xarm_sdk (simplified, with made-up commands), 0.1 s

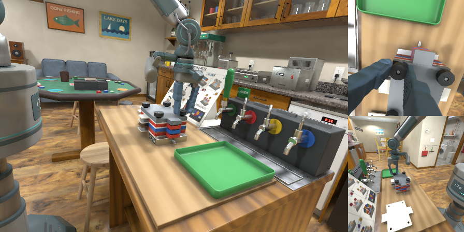R 585 -326 121, 0 1 -100, -98 19 0, 28. Camera 228 -828 295, 53 79 -30, 84 -53 10
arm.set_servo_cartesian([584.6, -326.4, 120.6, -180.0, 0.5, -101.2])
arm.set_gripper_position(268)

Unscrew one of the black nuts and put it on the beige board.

arm.set_servo_cartesian([584.6, -332.5, 120.8, -179.8, -0.3, -71.5])
arm.set_gripper_position(14)
